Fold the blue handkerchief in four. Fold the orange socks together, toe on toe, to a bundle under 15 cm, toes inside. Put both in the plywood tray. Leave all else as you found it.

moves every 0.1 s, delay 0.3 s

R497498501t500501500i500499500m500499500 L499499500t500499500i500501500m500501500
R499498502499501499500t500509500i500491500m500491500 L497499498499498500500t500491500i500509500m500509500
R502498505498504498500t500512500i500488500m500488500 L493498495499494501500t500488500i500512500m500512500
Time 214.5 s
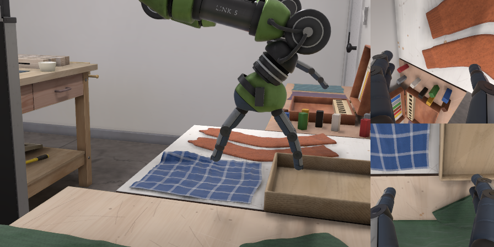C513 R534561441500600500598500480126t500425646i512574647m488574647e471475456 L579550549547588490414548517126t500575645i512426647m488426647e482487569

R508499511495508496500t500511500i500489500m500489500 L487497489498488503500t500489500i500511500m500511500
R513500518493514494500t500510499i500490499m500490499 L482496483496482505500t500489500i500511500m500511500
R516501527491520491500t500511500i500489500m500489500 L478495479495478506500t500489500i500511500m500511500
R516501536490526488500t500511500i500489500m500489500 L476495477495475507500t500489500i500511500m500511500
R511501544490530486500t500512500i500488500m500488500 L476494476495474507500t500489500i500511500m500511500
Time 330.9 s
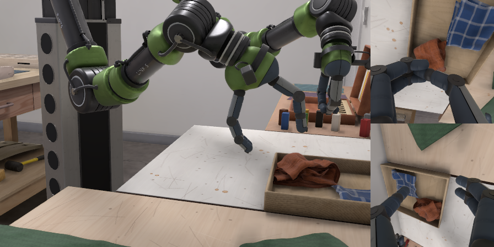C513 R539548433536593490407537509079t500451645i512548647m488548647e450540497 L577549474500600500489500401000t500479630i512487626m488486627e531520558

R499499501e505511495 Le503509496
R499500501e504508496 Le503507497
Re503506497 L500500501
hold
hold
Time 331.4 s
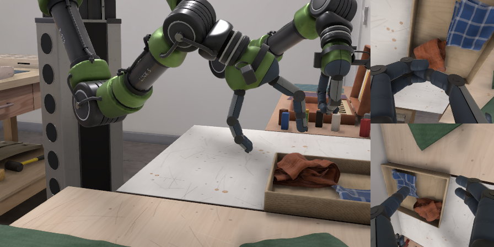C513 R539547433536593490407537508079t500451645i512548647m488548647e452547495 L577549474500600500489500401000t500479630i512487626m488486627e532527556

hold
hold
Lt500513509
Lt500510507
Lt500514510i500491504
hold
hold
Lm500491504
Li500491504
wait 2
Lt500515510i500490504m500490504
Lt500535519i500477515m500477515
Lt500567522i500458521m500458521
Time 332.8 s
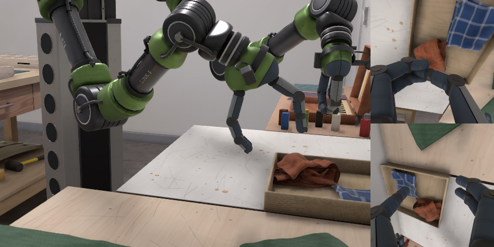C513 R539548433536593490407537509079t500451645i512548647m488548647e453549494 L577549474500600500489500401000t500480631i512487627m488487627e533528556

Lt500587517i500446519m500447519
Li500456507m500457507
Lt500536494i500478499m500478499
Lt500518494i500488498m500488498
Lm500494498
Li500497499m500497499
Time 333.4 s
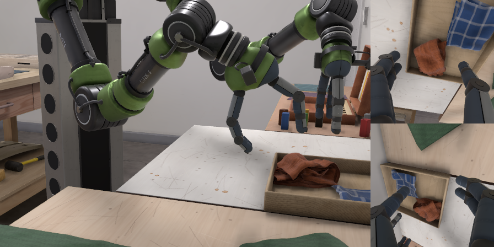C513 R539548433536593490407537509079t500451645i512548647m488548647e453549494 L577549474500600500489500401112t500562651i512433649m488433649e533528556

Lt500504497i500490495m500490495
Lt500499499i500488494m500488494
Lt500482506i500488494m500488494
Lt500483505i500489493m500489493
Lt500482505i500489493m500489493
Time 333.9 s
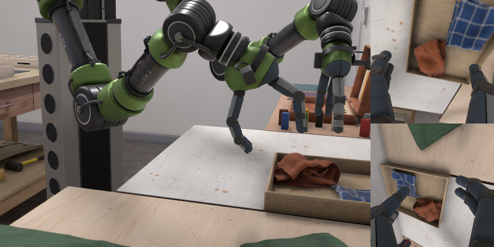C513 R539548433536593490407537509079t500451645i512548647m488548647e453549494 L577549474500600500489500401126t500576645i512421645m488422645e533528556

Lt500482503i500489493m500489493
Lt500483502i500492494m500492494
Lt500487501
Lt500491499m500496496
Lt500493499m500496497
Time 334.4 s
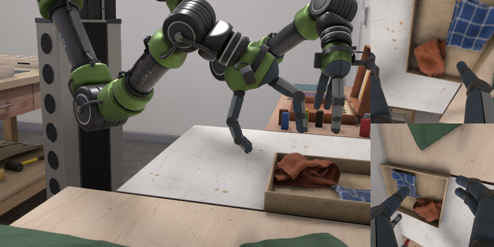C513 R539548433536593490407537509079t500451645i512548647m488548647e453549494 L577549474500600500489500401126t500551652i512403634m488403634e533528556

Lt500493499
Lt500493499m500496497
Lt500494498m500497497
Lt500495498
L499500501t500495498m500497497
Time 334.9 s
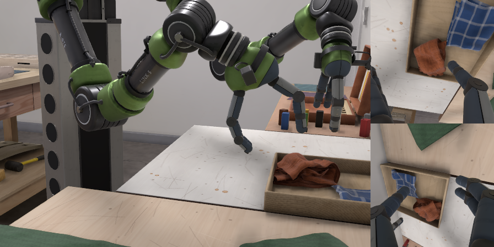C513 R539548433536593490407537509079t500451645i512548647m488548647e453549494 L577549474500600500489500401118t500536651i512401632m488400632e533528556

L499506500503498499500t500494497
L500513498507496497500t500494497
L501523495512494496500t500494497
L501530492515493495500
L501535492517492494500m500496496
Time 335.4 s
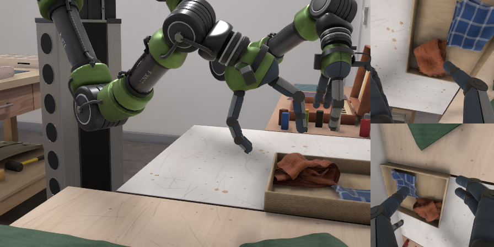C513 R539548433536593490407537509079t500451645i512548647m488548647e453549494 L577550474500600502490502401109t500527648i512401632m488400632e533528555

L501536493517492494500
L501531497512494495500
L500526500507496497500
L500523503
L501521504
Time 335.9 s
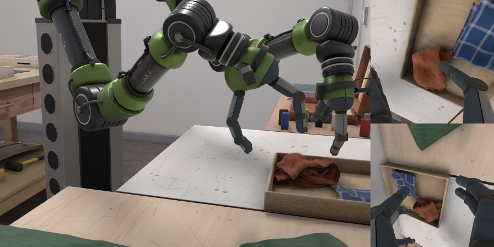C513 R539548433536593490407537509079t500451645i512548647m488548647e453549494 L578563471506597525502525403105t500522645i512401632m488400631e530521548

L500518505
L500514504
L499511504
L499508505
L497505507
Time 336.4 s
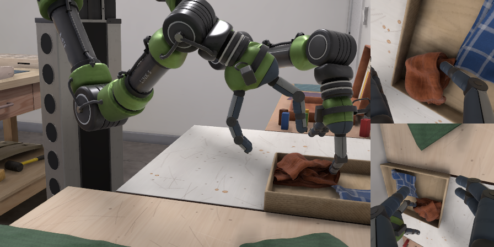C513 R539548433536593490407537509079t500451645i512548647m488548647e453549494 L578573471507595529504529404105t500522645i512401632m488400631e530520547

L496502509
L495500510
L495499510
L495499510
L495499510
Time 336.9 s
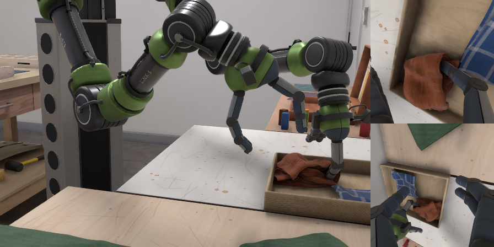C513 R539548433536593490407537509079t500451645i512548647m488548647e453549494 L577576473507596528504528404105t500522645i512401632m488400631e529523549

L495498510
L495498510
L495498510
L495499510
L495498510
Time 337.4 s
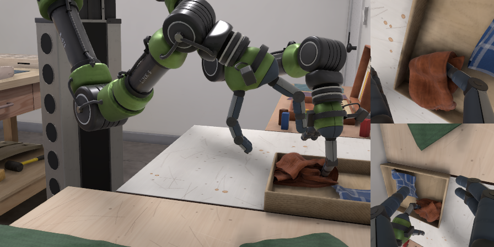C513 R539548433536593490407537509079t500451645i512548647m488548647e453549494 L575576477507596528504528404105t500522645i512401632m488400631e527528552

L495498509
hold
hold
hold
hold
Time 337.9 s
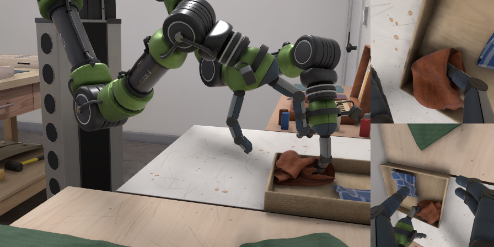C513 R539548433536593490407537509079t500451645i512548647m488548647e453549494 L574575480507596528504528404105t500522645i512401632m488400631e525532555

hold
L500497500
L500494498
L500493493
L500492489
L501492486
L501493484
